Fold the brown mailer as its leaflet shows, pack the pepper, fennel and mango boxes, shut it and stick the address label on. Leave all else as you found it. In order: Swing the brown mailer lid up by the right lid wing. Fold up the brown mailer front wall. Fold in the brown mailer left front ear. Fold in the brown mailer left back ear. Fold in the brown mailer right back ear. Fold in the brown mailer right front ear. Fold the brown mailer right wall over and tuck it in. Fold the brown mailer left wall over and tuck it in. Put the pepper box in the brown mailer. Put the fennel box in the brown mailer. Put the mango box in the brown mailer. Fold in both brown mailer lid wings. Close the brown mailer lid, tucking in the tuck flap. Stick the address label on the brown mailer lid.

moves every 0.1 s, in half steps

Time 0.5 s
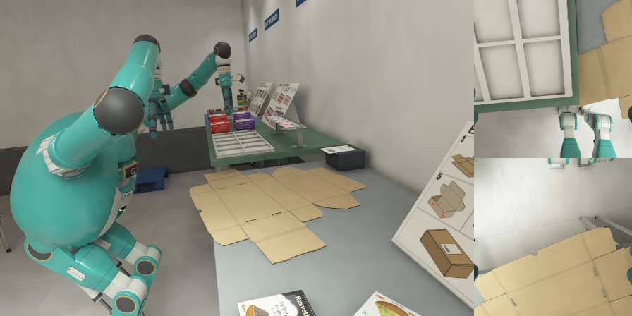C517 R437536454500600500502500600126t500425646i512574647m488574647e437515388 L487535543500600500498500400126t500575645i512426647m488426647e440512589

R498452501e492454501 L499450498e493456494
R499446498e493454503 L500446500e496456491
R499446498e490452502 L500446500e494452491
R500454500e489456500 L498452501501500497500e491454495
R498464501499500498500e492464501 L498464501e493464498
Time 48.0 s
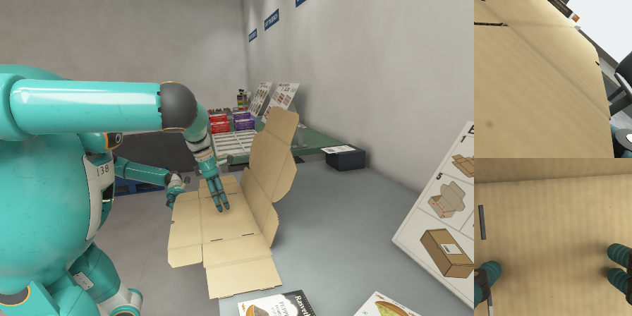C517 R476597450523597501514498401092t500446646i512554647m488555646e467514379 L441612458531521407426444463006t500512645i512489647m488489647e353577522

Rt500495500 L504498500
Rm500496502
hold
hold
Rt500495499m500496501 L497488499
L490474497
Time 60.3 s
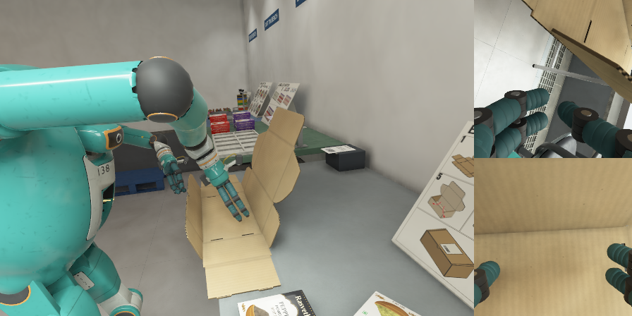C517 R490591423543590501513495401093t500445646i512554647m488554647e469505354 L439596477543562434533421448007t500513645i512488646m488488647e348546548

hold
hold
R500506500e500498504 L521498498500502500500
R500514500 L539494495500504500500
R503520501 L531496496
R500526500500502500500
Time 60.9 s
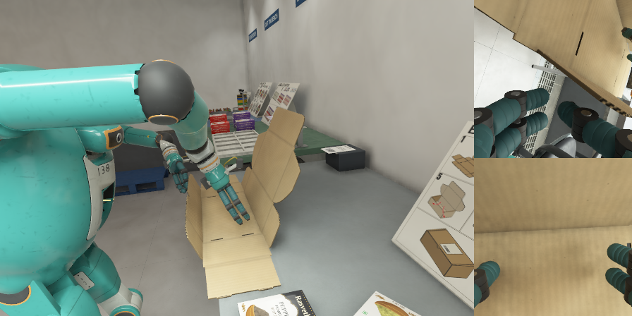C517 R490594423543591501513495401093t500445646i512554647m488554647e469506355 L445596477541562433532421447007t500513645i512488646m488488647e354549548

R500526500
R501524502500502500500
R501520502
R500520500
hold
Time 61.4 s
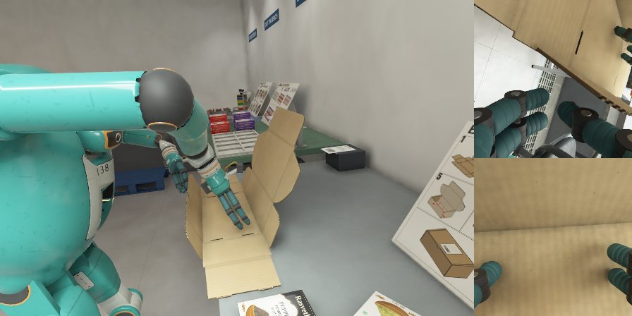C517 R490597424543590502512496401092t500446646i512554647m488556646e469509356 L444595477542562433532421447007t500513645i512488646m488488647e354549548

R501520497t500498500m500498501
Rm500497501
Rt500497500
Rm500496502
Rt500496500
Rm500495502 L504498500
Rt500496500 L505498502
L505498502
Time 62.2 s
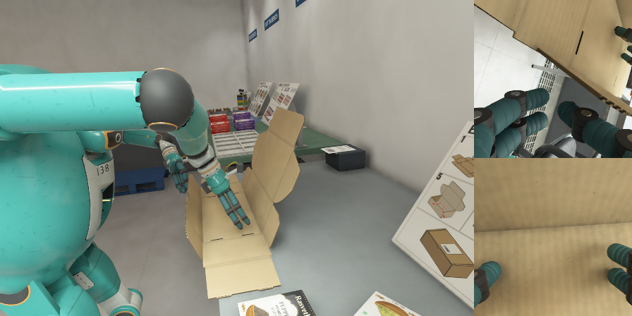C517 R490597424543590501512496401092t500446645i512554647m488556646e469509356 L444595477541562433533421448007t500513645i512488646m488488647e354549548

Rt500496500m500495501
Rt500495500
hold
Rm500495502 L510496505
Rm500495502 L528490517
L544488524500504500500
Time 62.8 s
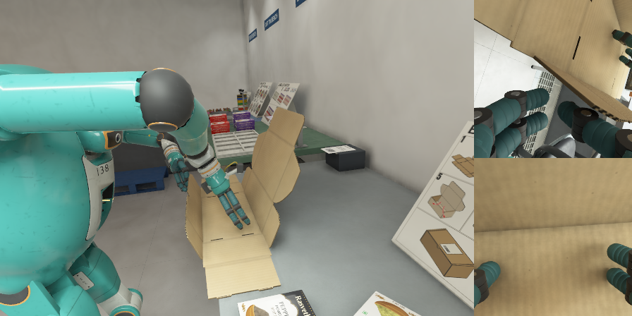C517 R490597424543590501512495401092t500445645i512554647m488555647e469509356 L447594478542562433533421448007t500513645i512488646m488488647e356548548

L551490521500512500500
Rm500494501 L553492514500518500500
Rt500495501 L553492505500522500500t500500501
L552490495500524500500t500500501
L549486487500526500500
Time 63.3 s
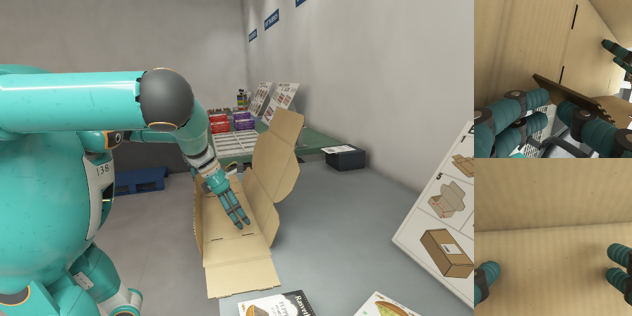C517 R490597423543590501511496401092t500445646i512554647m488554647e469509356 L460592481529562427523421443006t500511645i512488646m488488647e372551547

Rt500495500 L541486478503526501500
L535486469509522501500
L530488460512518502500t500502501
Rt500495499 L523494454512516504500t500503501
L516502453512514502500
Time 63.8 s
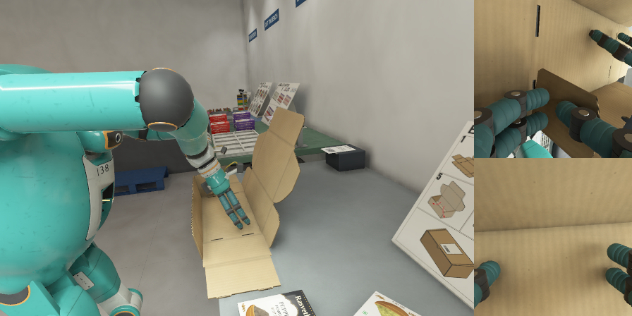C517 R490597423543590501512496401093t500445646i512554647m488554647e469509356 L468588472513567427512426434006t500511645i512488646m488488647e392551543

L510508453512512502500
L505510457512510502500
L501510463509510501500
L496512469506508500500
L494512474504506500500t500502500
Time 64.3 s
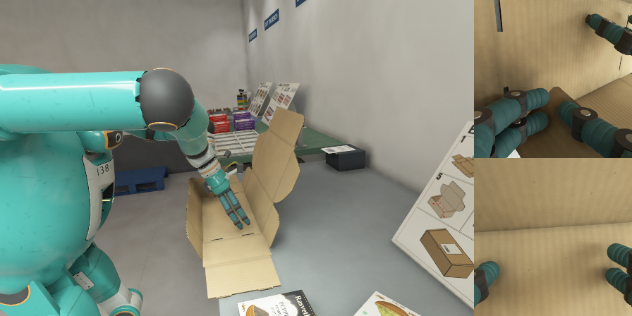C517 R490597423543590501511496401093t500444646i512554647m488554647e469509356 L468591461506573432506432427007t500513646i512488646m488488647e401552538

L496508484
L502502499
L510494524497496499500t500499500
L518486562493490498500
Rm500495501 L523488586489490500500t500498500
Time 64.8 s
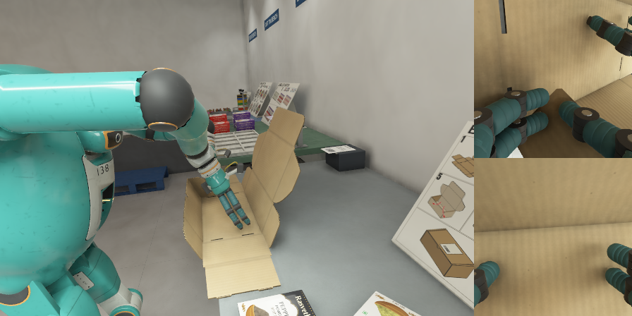C517 R490597423543590501511495401093t500444646i512554647m488554647e469509356 L469590465507573432507431428008t500513646i512488646m488489647e400551540

L523494590494494500500
Rt500496500 L524500577
L527502563496500500500
Rt500496499m500495501 L535504561493500498500
L545506577491498499500
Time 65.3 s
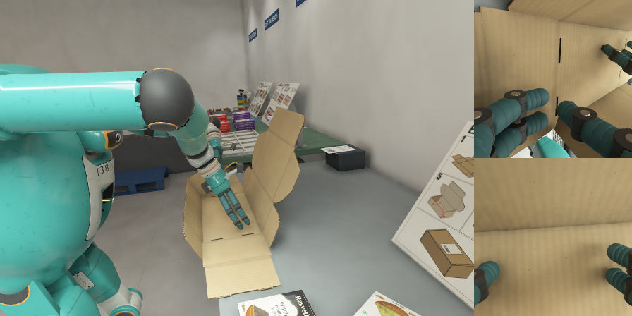C517 R490597423543590501511496401093t500444645i512554647m488554646e469509356 L476589485510568428508427432007t500512646i512488646m488489647e398548543

L561506579
L582504562502500499500
Rt500496500 L599500538511500500500
L607500520519500503500
L607502503523498504500
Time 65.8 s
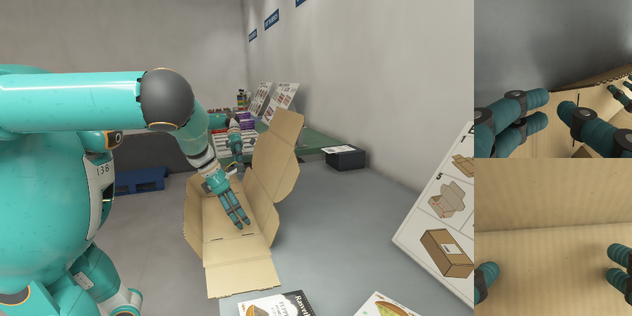C517 R490597423543590501511495401093t500445645i512554647m488554646e469509356 L497590500509571430509429430007t500512646i512488646m488489647e419542533

Rt500496501 L599504483522498502500
L576508464518500502500
L535514437508500499500
L496520431495498498500
Rt500497500 L469522459478498498500
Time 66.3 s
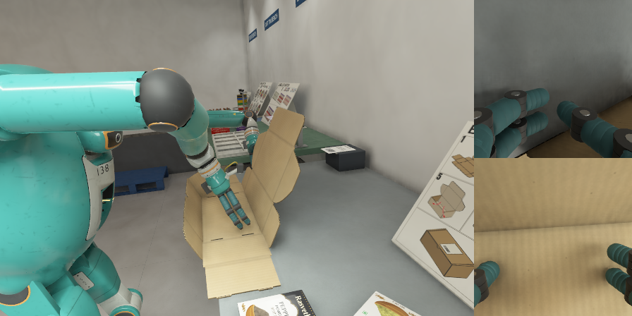C517 R490597423543590501512496401093t500444646i512554647m488554646e469509356 L511592489509577436510436424007t500512646i512488646m488489647e433538519

L461514488469500497500
L467510502473500496500
L477508502480500497500
L489506500489500500500
hold
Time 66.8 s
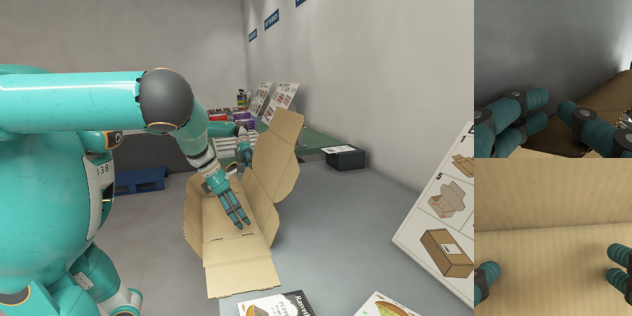C517 R490597423543590501512496401093t500445646i512554647m488554646e469509356 L503594487511562422508421439007t500512646i512488646m488489647e424546524

L501502502
hold
L501502502
L493500503
L482498503
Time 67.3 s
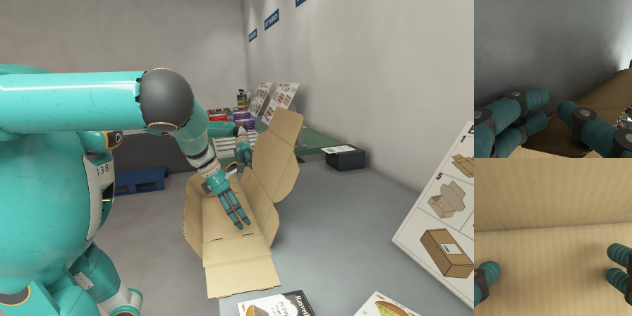C517 R490597423543590501512496401093t500445646i512554647m488554646e469509356 L502594487511562422509421439007t500512646i512488646m488489647e423546525

L467496504500498500500
L456494502500494500500
Rt500496499m500494502 L450492494500492500500t500501499e434524541
L452488482498492501500
L460488475498492501500
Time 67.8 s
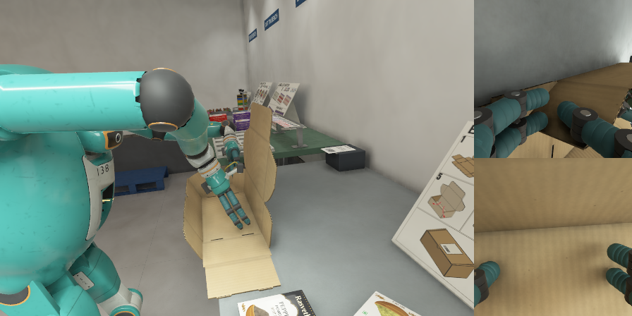C517 R490597423543590501511495401093t500445645i512554647m488554647e469509356 L491592485515562423512422439007t500512645i512488646m488488647e408551535

L469486469500492500500
L478486461505490502500t500501501
Rt500496500 L485488456510486505500
Rm500494501 L491494450510482505500t500502502
L497502449510482505500
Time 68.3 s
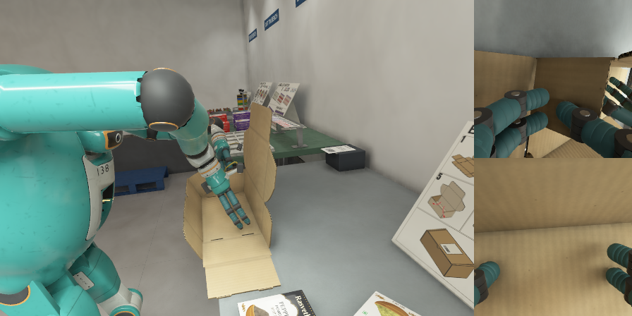C517 R490597424543590500511495401093t500445645i512554647m488555647e469509357 L485588475523567430521426436006t500511645i512488646m488488647e401551539

L504508451510482505500
L510508455508484503500t500502501
L513510463506486504500
L516514470506488504500
Rt500496501m500494501 L518516474505492502500
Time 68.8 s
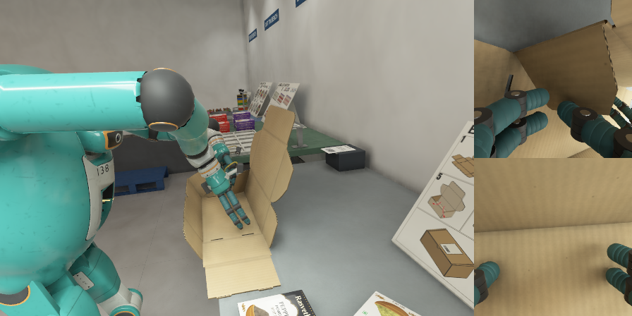C517 R490597423543590500511495401093t500445645i512554647m488554647e469509357 L488590464530573439533432434007t500513646i512488646m488488647e406551536

L516514481503494501500
L507506495
L492494518500502500500
L474486553495512498500
L462486577490518495500
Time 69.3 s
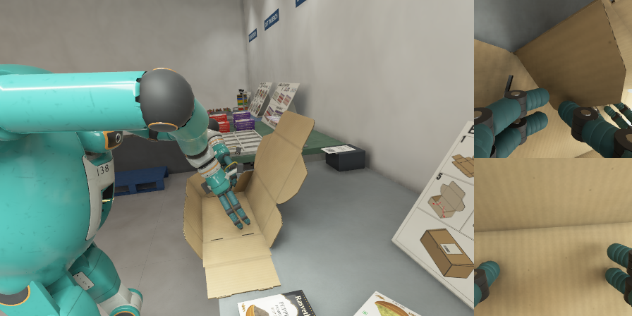C517 R490597423543590501512496401093t500444646i512554647m488554647e469509356 L486590466530573439531432434008t500513646i512488646m488488647e404551538

L459492583
L468498571t500499499
Rt500497499 L484502536
L497502510
hold
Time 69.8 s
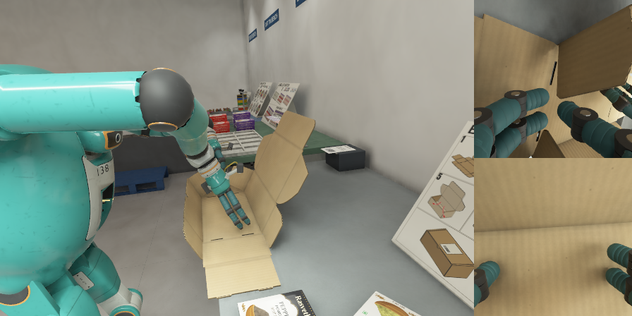C517 R490597423543590501511496401093t500444645i512554647m488554646e469509356 L479589480528571435527429435007t500512645i512488646m488488647e393547545

hold
hold
hold
L503504501
L503506501
hold
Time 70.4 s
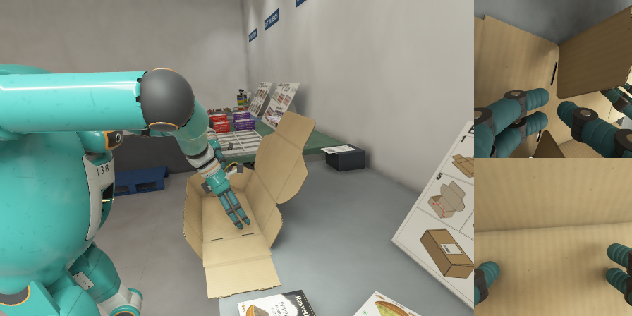C517 R490597423543590501511495401093t500444645i512554647m488554646e469509356 L479589480528571435527429435007t500512645i512488646m488488647e393548545

hold
R500498500t500500501i500499500 L497490514503504501500t500502500i500498500m500498500
R500476496501500504500t500510500i500490500m500488500 L490476530505506502500t500511500i500490500m500490500
R505456479511498506500t500513500i500488500m500489500 L482454546510508505500t500519500i500481500m500481500
R508454456521496511500i500488500m500490499 L474440549515508505500t500525500i500477500m500475500
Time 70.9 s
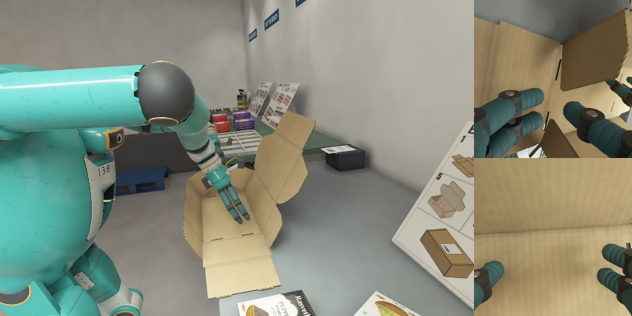C517 R491592422541591504512499401078t500451645i512547647m488545647e469506351 L477584486524574437526433431023t500521645i512481647m488481647e392542548

R511474440528492517500t500507500i500488500m500488500e474474385 L477428524520502507500t500527500i500473500m500474500
R512498433530492521500t500504500i500488500m500488500e465488385 L485422495525494509500t500527500i500472500m500473500
R512506433531492520500t500505500i500488500m500488500e459498391 L492424475527488509500
R512506433531492520500t500508500i500488500m500488500e456500404 L496434463528488506500
R512506433531492520500t500512500i500488500m500488500 L502456450529494502500
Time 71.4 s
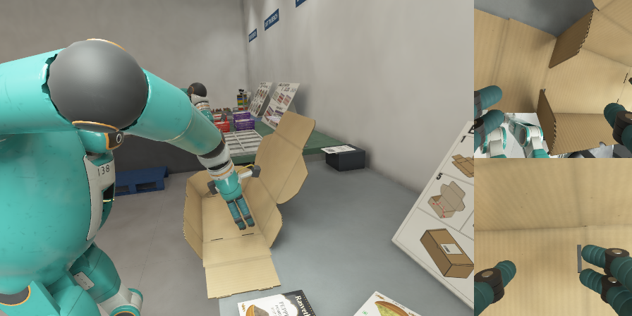C517 R493589405523592532516528405053t500460645i512531647m488529647e460503322 L473563485522588457534452419090t500554646i512447647m488448647e399526551

R514506432531492518500t500512500i500488500m500488500 L509478441531500496500t500501500
R512508433531492518500t500512500i500488500m500487500 L514500437530506495500
R514508432531494518500t500512500i500487500m500489500 L519508433529508491500
R513508435531492518500t500512500i500494500m500494500 L519512433529510491500
R513508435531490520500t500512500i500494500m500496500 L517514433529510491500
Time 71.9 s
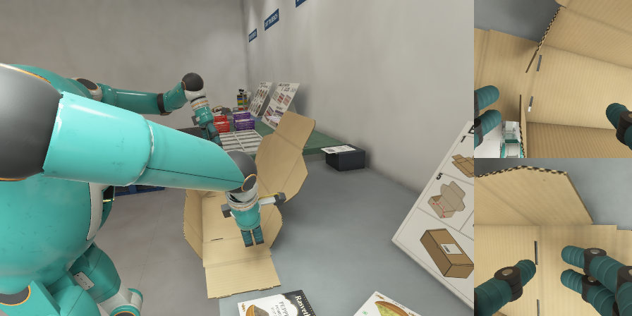C517 R497590388505582558514557419018t500478646i512514647m488513647e448509305 L477562468526595482528474407092t500555646i512446647m488447647e421524538

R519506434531492520500t500504499i500495499m500495499 L517514433528510489500
R530506439529492519500t500512495i500487496m500488496 L519514433528510489500
R557504465513494512500t500502499i500498499m500498499 L519516434529510491500
R587502492498496505500t500509498i500495498m500495498 L516526438527510492500
R603500511486498501500t500497503i500505502m500506502 L513550452520508492500
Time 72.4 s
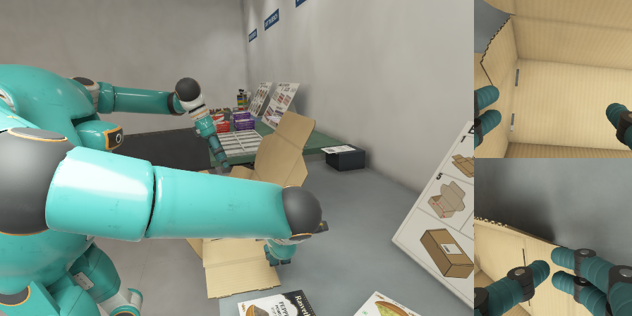C517 R511590376491570571510572431001t500489643i512507645m488506645e450522310 L483566451534594504517498402092t500555646i512446647m488446647e439524518

R600502525478500500500t500499500i500501500m500502500 L509576468513504495500
R574504552480500497500t500497502i500504502m500505502 L503588486506502498500
R543508576481500497500i500503501m500503501 L500588496e486552492
R516512573486502497500 L498574501
R501510558492502497500 L498552501
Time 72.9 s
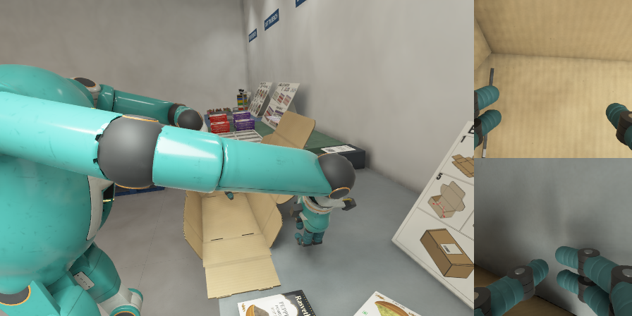C517 R527592390491580559511560421006t500487645i512511647m488511647e463523334 L484587447536593510515504401092t500555646i512446647m488446647e439535511

R496506529 L500526500
R497504510
L500502500
R498502501
hold
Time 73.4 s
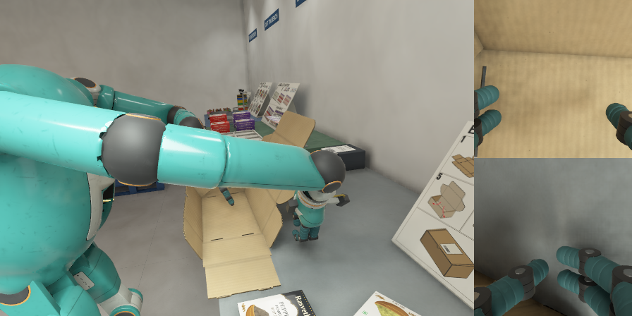C517 R526593394492581558511559420007t500487645i512511647m488511647e463523335 L484591447537593509515504401092t500555646i512446647m488446647e438536511

hold
hold
L497498499
hold
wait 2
L491502493500502504500
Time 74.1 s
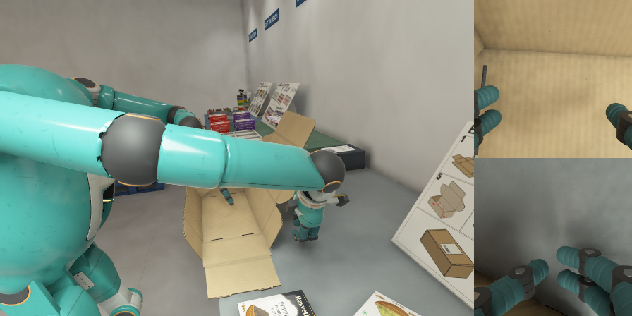C517 R526593394492581558511559420007t500487645i512511647m488511647e463523335 L483591447537593509515504401092t500555646i512446647m488446647e438536511

L480506482499504509500
L470508473496506512500
L461510466496508517500
L458512463497510519500
L458512463497510519500
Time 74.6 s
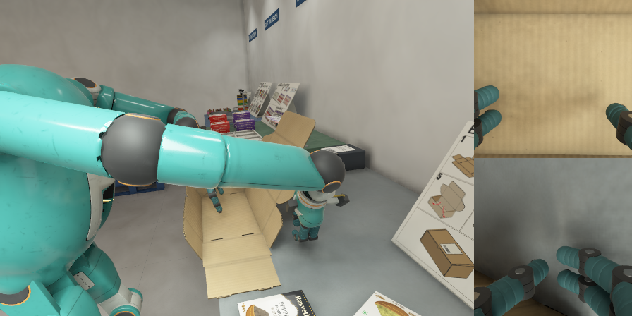C517 R526593394492581558511559420007t500487645i512511647m488511647e463523335 L475593439525597505508503400092t500555646i512446647m488446647e439538507

L458512465496508517500
L460510469495508515500
L463506478496506512500
L468502489498504505500
L475502497
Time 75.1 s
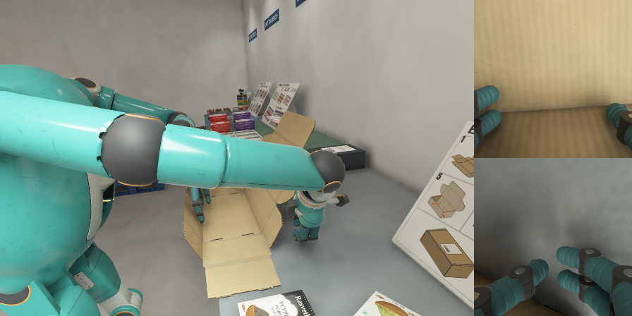C517 R526593394492581558511559420007t500487645i512511647m488511647e463523335 L464595432514599500502500400092t500555646i512446647m488446647e439541504

L483502500
hold
hold
L509500505501500497500
L520498513502498493500
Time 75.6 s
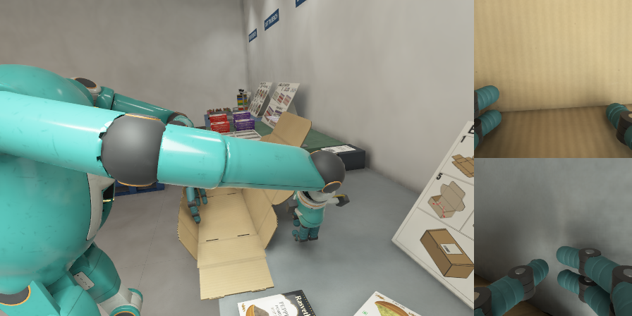C517 R526593394492581558511559420007t500487645i512511647m488511647e463523335 L463595432515599500502500400092t500555646i512446647m488446647e439541505

L532498522504494488500
L541498529505492485500
L544498530503492486500
L544498530502492484500
L545496532504492483500
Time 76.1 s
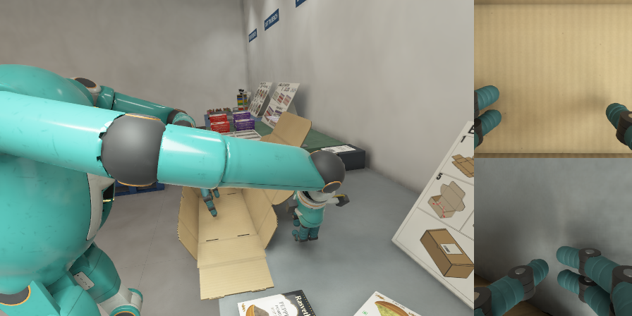C517 R526593394492581558511559420007t500487645i512511647m488511647e463523335 L473594440527596505508503400092t500555646i512446647m488446647e438539509

L541496529504492483500
L535498523503494486500
L524500516501496491500
L513500510500498496500
hold
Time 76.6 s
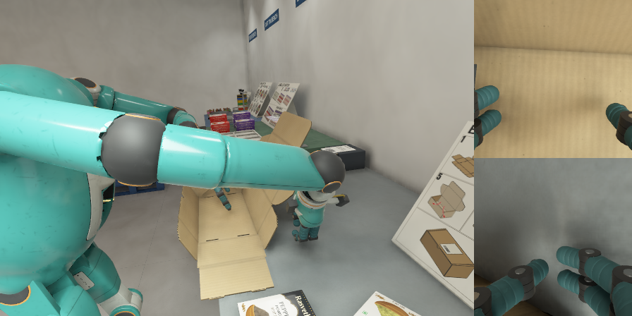C517 R526593394492581558511559420007t500487645i512511647m488511647e463523335 L482594445537593509514504401092t500555646i512446647m488446647e438538511

hold
hold
R492502497505500502500 L499512498
R482504492512500502500 L499522498
R471508488518500502500 L499526498
R464506486522500502500e476512449 L500524500
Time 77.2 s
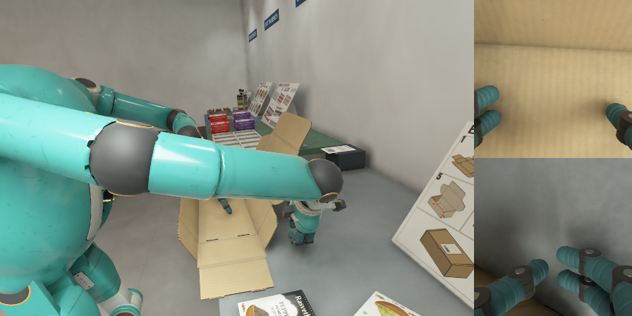C517 R522594393491576564510565425007t500487645i512511647m488511647e461525330 L482597445537593509514504401092t500555646i512446647m488446647e437539511

R460508486523502504500e472516451 L501520502500498500500
R462510485523502504500
R471506488520500503500
R479506491513500501500
R490502497507500502500 L500518504
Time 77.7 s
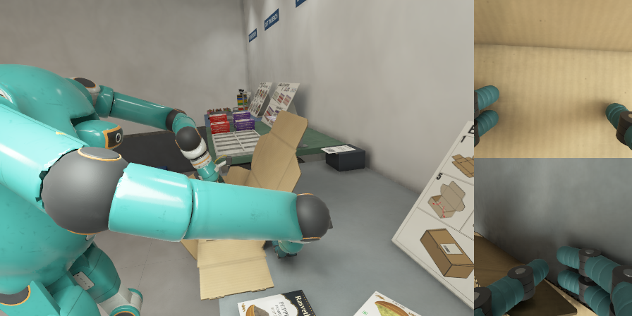C517 R513595389490563577508578438007t500487645i512511647m488511647e454530319 L482597445537592509514504401093t500555645i512446647m488444646e437539510

Lm500503501
R501498502
Lt500501500
Lm500504502
R497498497
